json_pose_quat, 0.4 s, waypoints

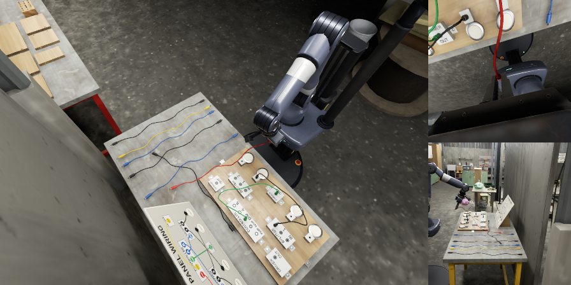R 342 105 211, -40 5 -92, 0 -100 -6, 10. Base. Camera 841 326 1008, -32 -39 -87, -80 60 3
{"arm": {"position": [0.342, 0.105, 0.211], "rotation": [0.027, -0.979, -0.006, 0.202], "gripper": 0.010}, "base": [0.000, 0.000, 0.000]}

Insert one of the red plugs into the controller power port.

{"arm": {"position": [0.443, 0.212, 0.204], "rotation": [0.031, -0.998, -0.056, -0.026], "gripper": 0.000}}
